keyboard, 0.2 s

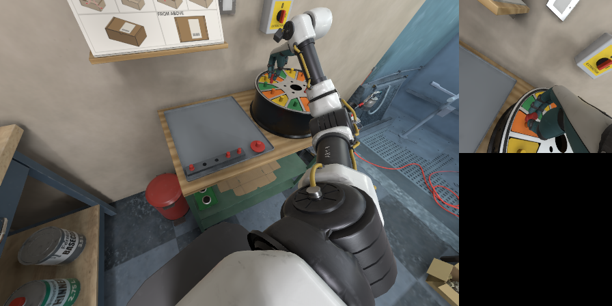R 207 314 667, -1 100 -1, -34 0 94, 8, tips 15 34 124, 24 57 125, 7 57 125, -10 43 56, -22 41 51. Base. Head -40 49. Camera 1371, 4 80 60, 100 -5 0

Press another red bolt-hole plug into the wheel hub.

> d49 f7 w17 e1 x8
